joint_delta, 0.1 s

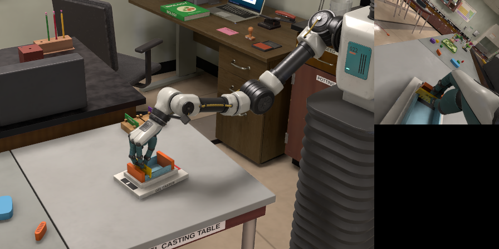R joints 46 11 59 14 -60 -6, 693 -323 75, 14 2 -99, 99 0 14, 0, tips 15 39 124, 24 53 126, 6 53 125, -10 43 56, -22 42 51. Torso joints 381. Base. Camera 1570 946 1058, -56 -67 -48, -77 64 1

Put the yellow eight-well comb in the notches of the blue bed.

R498499496501507499500t502515495i499492497m499494497r500500500l500500500 B500500500
